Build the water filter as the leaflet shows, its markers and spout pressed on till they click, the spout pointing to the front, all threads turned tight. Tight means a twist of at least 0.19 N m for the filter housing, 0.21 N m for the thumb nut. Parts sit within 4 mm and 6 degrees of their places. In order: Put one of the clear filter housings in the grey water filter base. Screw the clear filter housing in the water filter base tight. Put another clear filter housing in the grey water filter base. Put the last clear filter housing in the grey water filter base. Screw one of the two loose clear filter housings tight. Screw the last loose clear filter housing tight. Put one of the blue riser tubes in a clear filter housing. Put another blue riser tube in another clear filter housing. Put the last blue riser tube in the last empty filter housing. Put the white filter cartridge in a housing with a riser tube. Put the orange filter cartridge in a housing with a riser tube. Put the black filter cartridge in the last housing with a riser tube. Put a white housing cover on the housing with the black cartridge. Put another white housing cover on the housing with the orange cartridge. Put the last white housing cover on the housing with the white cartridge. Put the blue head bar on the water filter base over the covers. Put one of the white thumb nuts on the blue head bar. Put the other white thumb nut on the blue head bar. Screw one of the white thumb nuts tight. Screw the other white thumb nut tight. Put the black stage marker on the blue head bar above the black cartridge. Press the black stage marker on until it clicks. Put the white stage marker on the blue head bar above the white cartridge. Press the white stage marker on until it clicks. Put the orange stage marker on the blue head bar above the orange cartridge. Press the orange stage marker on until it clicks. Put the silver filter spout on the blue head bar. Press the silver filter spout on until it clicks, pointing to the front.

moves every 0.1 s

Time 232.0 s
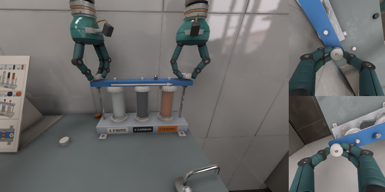C523 R534519338502600499401502517026t500476645i512519646m488518646e588469287 L462519335501600500463500407025t500523645i512480646m488481646e411468281

R500499500500447500500t500498500i500504500m500504500 L501500500500446500500t500503500i500496500m500496500
R500500500499445499500t500498500m500504500 L500500500500445500500i500496500
R500501500499444499500t500498500 L500500500500445499500t500502500
R500501500499444500500t500499500i500503500m500504500 L500500500500444499500i500497500m500497500
R501500499499444500500i500503500 L500500500500444499500
